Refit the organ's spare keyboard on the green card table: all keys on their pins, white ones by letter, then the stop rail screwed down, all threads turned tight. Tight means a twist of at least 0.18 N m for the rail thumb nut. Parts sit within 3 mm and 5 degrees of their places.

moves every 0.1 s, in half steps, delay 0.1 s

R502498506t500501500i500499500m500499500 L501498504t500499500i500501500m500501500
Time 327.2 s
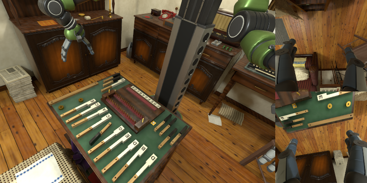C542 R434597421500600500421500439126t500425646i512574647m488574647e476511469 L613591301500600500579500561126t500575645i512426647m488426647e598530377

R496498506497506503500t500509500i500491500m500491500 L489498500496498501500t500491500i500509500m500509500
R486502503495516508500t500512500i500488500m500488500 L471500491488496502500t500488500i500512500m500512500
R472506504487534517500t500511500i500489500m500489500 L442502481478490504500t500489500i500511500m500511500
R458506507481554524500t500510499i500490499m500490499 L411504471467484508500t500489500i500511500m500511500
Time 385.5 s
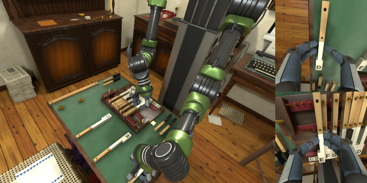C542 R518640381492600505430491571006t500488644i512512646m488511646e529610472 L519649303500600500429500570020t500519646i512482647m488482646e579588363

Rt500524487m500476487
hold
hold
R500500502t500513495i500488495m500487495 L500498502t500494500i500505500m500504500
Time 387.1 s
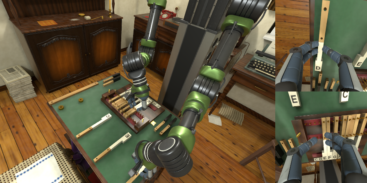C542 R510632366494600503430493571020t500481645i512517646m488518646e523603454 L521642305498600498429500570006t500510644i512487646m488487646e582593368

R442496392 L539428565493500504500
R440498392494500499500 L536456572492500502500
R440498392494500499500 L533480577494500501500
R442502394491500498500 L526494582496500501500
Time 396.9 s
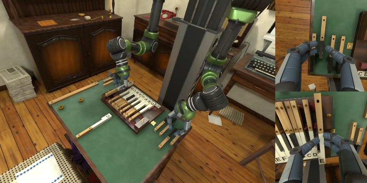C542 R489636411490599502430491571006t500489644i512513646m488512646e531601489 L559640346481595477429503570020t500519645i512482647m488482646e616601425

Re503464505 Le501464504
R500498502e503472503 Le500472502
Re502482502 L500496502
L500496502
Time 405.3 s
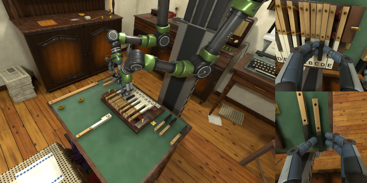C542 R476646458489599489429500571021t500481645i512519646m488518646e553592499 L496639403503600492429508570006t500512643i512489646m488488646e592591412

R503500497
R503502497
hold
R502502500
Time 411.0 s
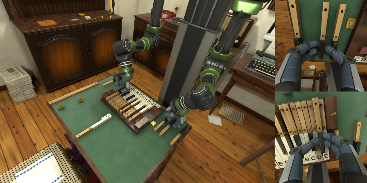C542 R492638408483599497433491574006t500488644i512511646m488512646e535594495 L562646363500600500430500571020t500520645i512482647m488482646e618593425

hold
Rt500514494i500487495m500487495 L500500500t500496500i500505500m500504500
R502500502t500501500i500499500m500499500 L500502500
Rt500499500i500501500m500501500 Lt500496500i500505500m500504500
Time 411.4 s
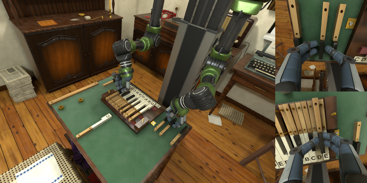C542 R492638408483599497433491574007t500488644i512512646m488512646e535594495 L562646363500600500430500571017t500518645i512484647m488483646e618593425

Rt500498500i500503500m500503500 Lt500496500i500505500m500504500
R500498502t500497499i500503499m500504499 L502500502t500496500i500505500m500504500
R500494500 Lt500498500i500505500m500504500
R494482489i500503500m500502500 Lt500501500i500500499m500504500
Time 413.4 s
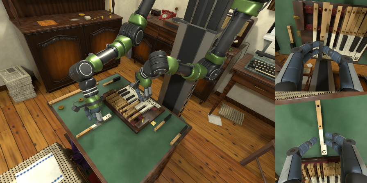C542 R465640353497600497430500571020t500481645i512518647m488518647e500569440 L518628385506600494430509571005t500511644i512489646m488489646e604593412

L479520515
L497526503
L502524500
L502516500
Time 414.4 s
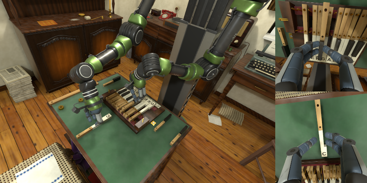C542 R465642353497600496430500571020t500481645i512518647m488518647e500569439 L513633387506600494430509571005t500512644i512489646m488489646e600593411

R503512503500498502500 L502506498502500500500
R503520503 L502512498
R502524502 L500514500
R502524502 L500516500
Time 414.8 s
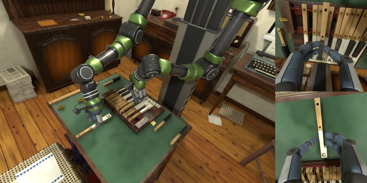C542 R465644353496600496429500570020t500481645i512518647m488518647e500568439 L513634387506600495430508571005t500512644i512489646m488489646e600593411

R502520502 L500516502
R500514502 L502518502
R500510502 L502518502
L502516502
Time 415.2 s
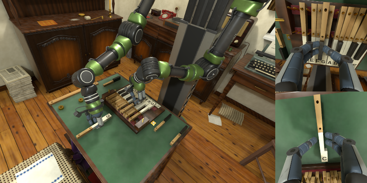C542 R465648353496600497429500570020t500481645i512518647m488518647e499567438 L513637387506600495430508571005t500512644i512489646m488489646e601593411

L500514502
hold
hold
hold
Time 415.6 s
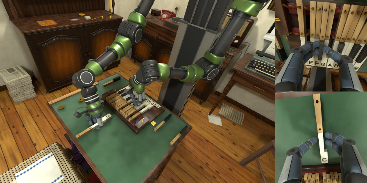C542 R465649353496600496429500570020t500481645i512518647m488518647e499566437 L513640387506600495430508571005t500512644i512489646m488489646e601593411

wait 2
Rt500504500i500495500m500494500 L502500502t500487494i500513494m500512494
R502500502 Lt500499500i500501500m500501500
Rt500504500i500495500m500494500 Lt500501500i500499500m500499500
R502500502t500504501i500495500m500494500 Lt500502500i500497500m500497500
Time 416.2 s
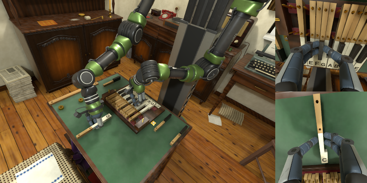C542 R465649353496600496429500570013t500484645i512515647m488514647e499566437 L513640387506600495430508571008t500513645i512488647m488488646e601593411

R500500502t500504501i500495500m500494500 L500498500t500503500i500497500m500497500
Rt500499500i500495500m500499499 L500494500i500497500m500497500
Rt500511495i500492497m500491496 L504484499t500502500i500497500m500497500
R503496503t500523487i500484492m500482491 L511472494498500502500t500502500i500497500
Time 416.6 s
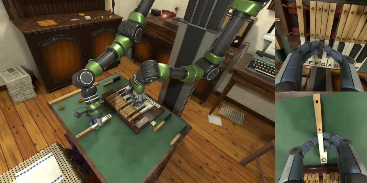C542 R465649353496600496429500570010t500484646i512511647m488511647e499566437 L513640387506600495430508571014t500516645i512485647m488484646e601593411

R507484505t500531481i500478487m500476487 L527454482495500507500t500502501m500498500
R518466506t500529483i500478488 L543440470494500511500t500502501i500498500
R539440512i500477488m500476487 L556442457489500517500
R563422519502500502500t500527485m500475487 L562456448486500521500t500501500m500499500
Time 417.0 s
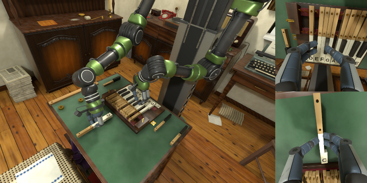C542 R467646353496600496429500570006t500488644i512511646m488511647e500568439 L518632383502600493429506571019t500518645i512482647m488482646e604593412

R584416527 L563476443483502526500
R595424531503500503500 L563490441482502529500t500501500
R599448532503502503500 L561498440482502529500
R601472531505500503500i500482490m500480489 L558500438482500529500
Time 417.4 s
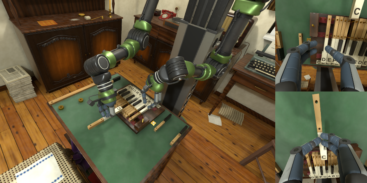C542 R483632358494600497429497570000t500492642i512507645m488507645e512580450 L530627371483597482429501571020t500519645i512482647m488482647e618593420

R601490531 L561502440482500529500
R601496531504500501500 L563502441483500526500
R601498531 L568500446486500521500
R601498531503500503500 L573500449491500514500
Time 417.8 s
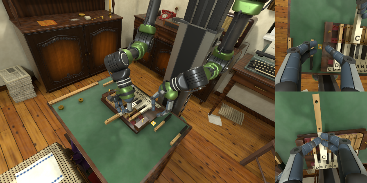C542 R498630363493600500429495571000t500492642i512507645m488507645e519584455 L539628361469592474430497571021t500519645i512482647m488482647e623592427

R601500531503500503500 L582500455
R599500532 L590500460503500497500
R597500530504500501500 L602502470513500483500
R590500528502500502500 L608506479520500471500
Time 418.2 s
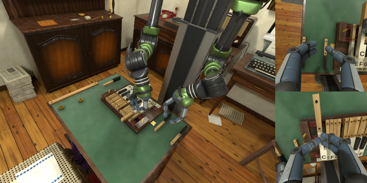C542 R516630368491600501429493571000t500492642i512507645m488507645e526588462 L553628353466590473430495571021t500519645i512482647m488482647e621592433

R568500522502500502500 L604522488525500464500
R547504517 L591540497525498464500
R522512507 L562550501518498471500
R509524504 L533552503510498481500
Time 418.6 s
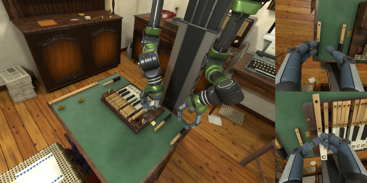C542 R527631371490599502430491570000t500492642i512507645m488507645e531590467 L571632351483598486429498571021t500519645i512482647m488482647e616593429

R503526503 L511540504504500491500
R501522504 L503528503
L500514502
hold
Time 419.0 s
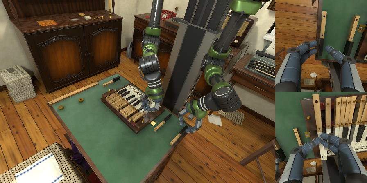C542 R528635372490599503430491570000t500492642i512507645m488507645e531590468 L574640352489599489429500571021t500519645i512482647m488482647e616593428

hold
hold
R498488502499500494500
R497476503496500489500
R495476503494500483500
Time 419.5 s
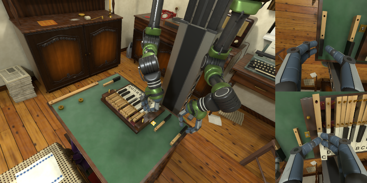C542 R528635372492600502429493570000t500492642i512507645m488507645e531590468 L574640351489599489429500571021t500519645i512482647m488482647e616593428

R495486505494500481500
hold
R499498504496500493500
R500498502
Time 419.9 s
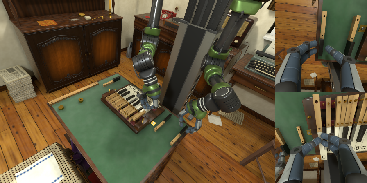C542 R527632372501600499429501571000t500492642i512507645m488507645e530590469 L574640351489599489429500571021t500519645i512482647m488482647e616593428

hold
hold
R502506502498502502500 L499506504
R503514503497502503500 L499512504
R503518503497502503500 L499520504
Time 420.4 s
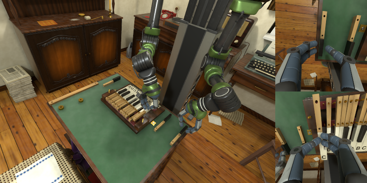C542 R528632372502600498429502571000t500492642i512507645m488507645e530590469 L574640351489599489429500570021t500519645i512482647m488482647e616593428

R503516503497502503500 L499524504
R502514502 L499524504
R502516502500502500500 L500522502
R500518500 L500516502
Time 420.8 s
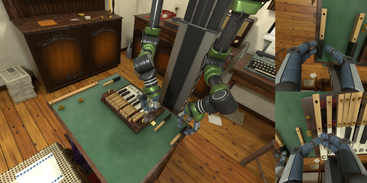C542 R528636372500600496430502571000t500492642i512507645m488507645e530591471 L573644352489599489429500571021t500519645i512482647m488482647e616593428

R500518502 L500510500500500498500
R500516502
R500512502498498500500
hold
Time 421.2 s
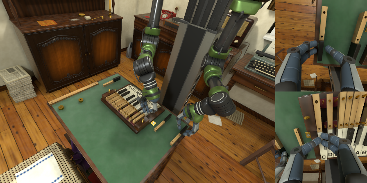C542 R528639372500600497431502572000t500492642i512507645m488507645e530591471 L573647352490599489429500571021t500519645i512482647m488482647e616593428

hold
R500500502
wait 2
R500500502t500520489i500484492m500483491 L500500502t500495500i500506500m500505500
Rt500508496i500494497m500494496 L500502502
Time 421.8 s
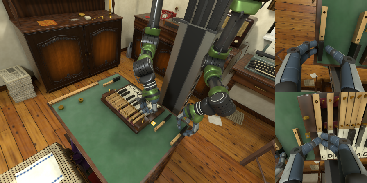C542 R528640372500600496430502571000t500492642i512507645m488507645e530591472 L573647352490599489429500571020t500519645i512482647m488482647e616593428

Rt500494502i500507501m500507501 Lt500495500i500506500m500505500
R500500502t500489503i500511502m500511501 L500502502t500495500i500506500m500505500
R500498502t500486504i500513502m500513502 Lt500498500i500501500m500505500
R499492504t500492502i500508501m500508501 Li500502499m500501500
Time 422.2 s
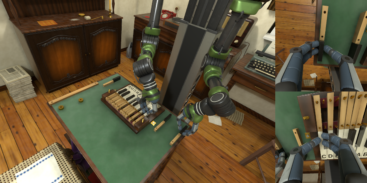C542 R528640372500600496430503571006t500488644i512511645m488511645e530591472 L573647352490599489429500571011t500514646i512487647m488486647e616593428

R491476514i500503500 Lt500488494i500511495m500509496
R480462531 L500496502t500477488i500520491m500517492
R462462559 L497484505t500470482i500525487m500523488
R445472588m500499500 L488468509t500472483
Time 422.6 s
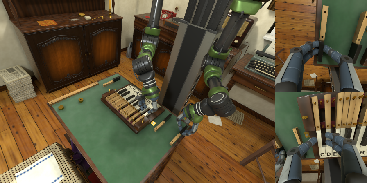C542 R526637374500600496430503571021t500480646i512519646m488519646e530591473 L573647352490599489429500571007t500512645i512488647m488488647e616593428

R433484607500498502500 L467446519t500473484m500523488
R429492614 L447426528498500498500
R429498614 L428418538t500474485i500525487
R429500614 L417422543497500497500
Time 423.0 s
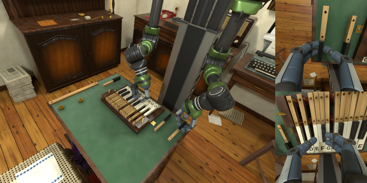C542 R516633390499600496429503571021t500480646i512519646m488518646e531593485 L569639354490599489429501571006t500511644i512488647m488488646e617593428

R429502614 L411444544497500497500
R427500614501500504500 L409468544495498497500
R427500614 L410488546
R428500612 L410496546498500498500
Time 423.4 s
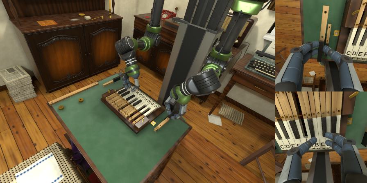C542 R501633412499600495429502571021t500480646i512519646m488518646e538593499 L552628362493599486429505570006t500511644i512488647m488488646e619593424

R429502614 L412498546498500498500
R428500612 L412498546498500498500
R428500612503498503500 L415498543498500498500
R431502607 L423500539498500498500
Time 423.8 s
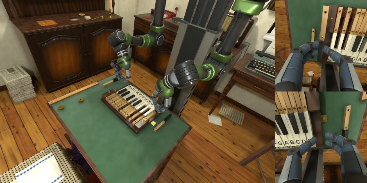C542 R490633430498600495429502571021t500480646i512519646m488518646e542593501 L538628369495599485429507570006t500511644i512488647m488488646e617594419

R445512586 L443500529
R462524559 L465504520498500500500
R480532531 L484512510
R493532514 L497524505
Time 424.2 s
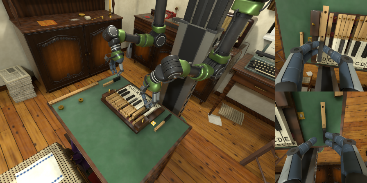C542 R480635445497600496429501570021t500480646i512519646m488518646e545593499 L526629375496599483429509570006t500511644i512488647m488488646e612594416

L502526502
R502510502 L502520502t500474486m500524487
R502502500 L502512500
hold
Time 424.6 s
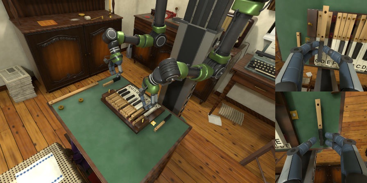C542 R479639447497600496429500570021t500480646i512519646m488518646e545593499 L526633375496598483429509570006t500511644i512488647m488488646e613594416

hold
hold
R500504500 L502500500502500500500
R500512498498502502500 L502504498
R500520498 L502508498502500502500
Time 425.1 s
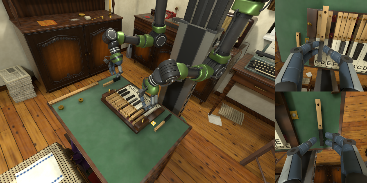C542 R479640447497600496429500570021t500480646i512519646m488518646e545593499 L526634375496599484429509570006t500511644i512488647m488488646e612594416

R502524500 L502512500
R502522500 L502514502
R502520502 L500516502500500500500
R500514500 L500518502
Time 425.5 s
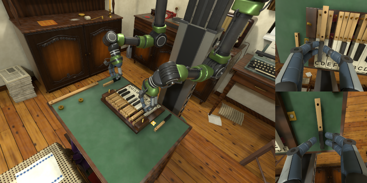C542 R479644446496600496429500571021t500480646i512519646m488518646e546593499 L526635375496599484429508570006t500511644i512488647m488488646e613594416

R500510502 L500518502
L502516500
R502502502 L502512500
hold
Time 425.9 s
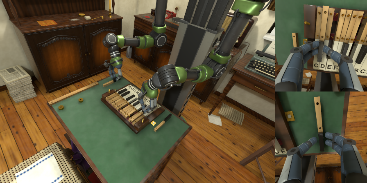C542 R478646446496600496429500571021t500480646i512519646m488518646e546593499 L525639375496599484429508570006t500511644i512488647m488488646e613594416

hold
L500500502
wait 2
Rt500504500i500497500m500496500 L502500500t500481491i500520491m500519491
R500500500t500505500i500496500 Lt500493497i500507497m500507497
